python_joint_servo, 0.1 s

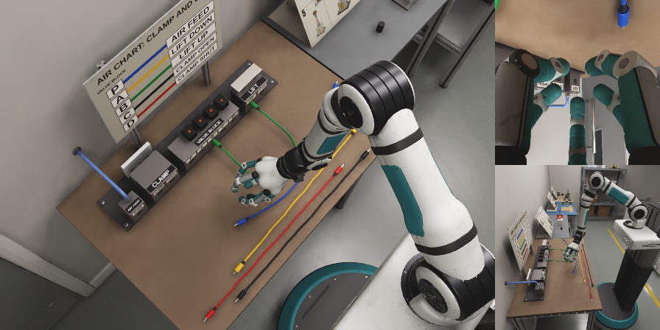R joints 16 54 118 -76 -42 -26, 552 25 955, 43 55 -72, -11 82 56, 38, tips 0 -27 146, 26 -8 146, 16 22 146, -16 22 147, -25 -8 147. Torso joints 892. Base. Camera 240 367 2264, 25 -28 -93, -75 -66 0
arm.servo_j([0.287, 0.948, 2.066, -1.327, -0.733, -0.449])
arm.gripper.move(0.038)
arm.move_thumb(0.000, -0.027, 0.146)
arm.move_index(0.026, -0.008, 0.146)
arm.move_middle(0.016, 0.022, 0.146)
arm.move_ring(-0.016, 0.022, 0.147)
arm.move_little(-0.025, -0.008, 0.147)
torso.move(0.892)
base.move(0.000, 0.000, 0.000)

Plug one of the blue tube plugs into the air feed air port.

arm.servo_j([0.296, 0.988, 2.041, -1.468, -0.765, -0.467])
arm.move_index(0.025, -0.008, 0.146)
arm.move_middle(0.015, 0.021, 0.146)
arm.move_ring(-0.015, 0.021, 0.147)
